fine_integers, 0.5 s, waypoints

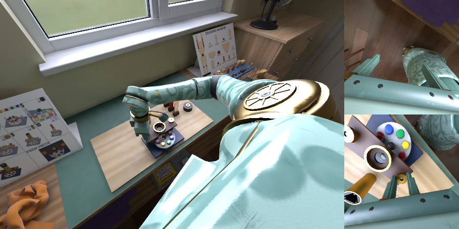R 415 -247 821, 1 0 -100, -66 75 0, 25. L 244 297 673, 0 0 -100, 0 -100 0, 110. Base. Head -52 49. Camera 131 -61 1326, 40 -52 -76, -79 -61 0
41479,-24658,82065,-10987,29371,12,2527,24363,29728,67251,31414,0,-16,11000,0,0,0,-9156,8625

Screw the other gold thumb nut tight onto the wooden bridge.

41418,-24716,82048,-11093,29343,12,3527,24376,29672,67309,31418,-1,-7,11000,33,53,-1,-9154,8625
